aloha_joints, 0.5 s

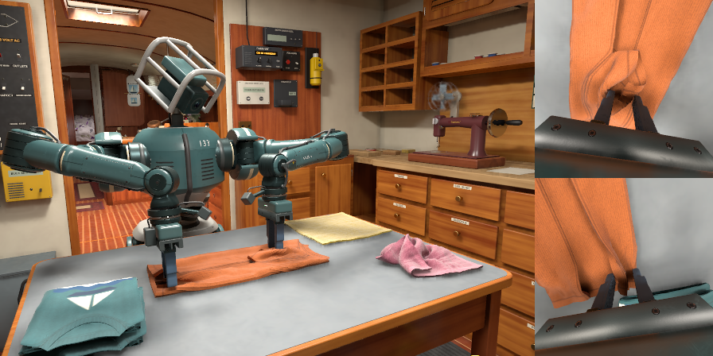R joints 105 32 -110 100 -85 74 -24, 484 -123 831, 11 0 -99, 99 0 11, 32. L joints 99 46 -100 116 91 -82 -19, 415 160 837, 6 -2 -100, -100 -2 -6, 32. Torso joints 268. Base. Camera 1253 -236 1165, -90 41 -16, 41 91 -2
[1.727, 0.796, -1.750, 2.020, 1.591, -1.424, -0.332, 0.29, 1.829, 0.557, -1.921, 1.738, -1.491, 1.285, -0.423, 0.29, 0.268, 0.000, 0.000, 0.000]

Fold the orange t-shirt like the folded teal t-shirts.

[1.725, 0.780, -1.754, 1.971, 1.744, -1.478, -0.381, 0.29, 1.798, 0.501, -1.906, 1.584, -1.252, 1.431, -0.568, 0.29, 0.268, 0.000, 0.000, 0.000]
